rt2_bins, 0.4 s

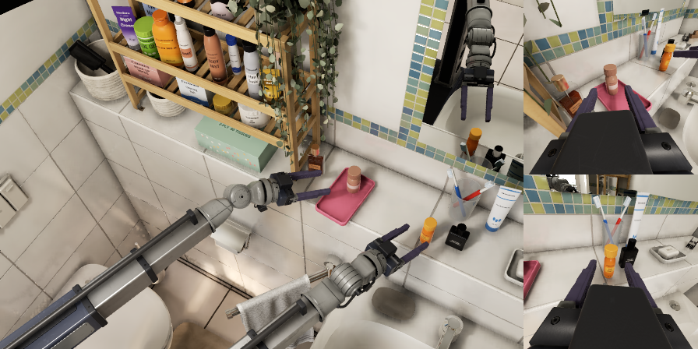R 840 -479 93, 88 -34 -32, -36 -93 0, 54. L 874 -201 96, 73 -61 -31, -64 -77 -1, 52. Camera 153 -597 1393, 43 35 -83, 52 -85 -9

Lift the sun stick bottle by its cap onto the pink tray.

0 158 116 129 128 128 128 84 87 175 128 128 128 128 91
